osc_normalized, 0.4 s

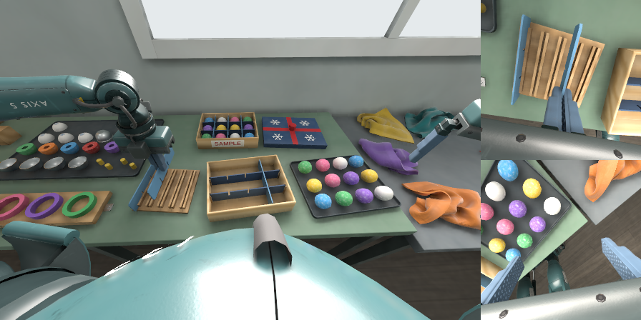R 371 -384 213, -1 0 -100, -35 -94 0, 110. L 358 269 119, 0 1 -100, 12 -99 -1, 2. Base. Head 8 48. Camera 107 11 460, 66 9 -74, 14 -99 0

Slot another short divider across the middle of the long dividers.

[0.000, 0.000, 0.000, 0.000, 0.000, 0.000, -1.00, 0.082, -0.597, -0.009, 0.003, -0.001, 0.104, 1.00, 0.000, 0.000, 0.000, 0.000, 0.000]
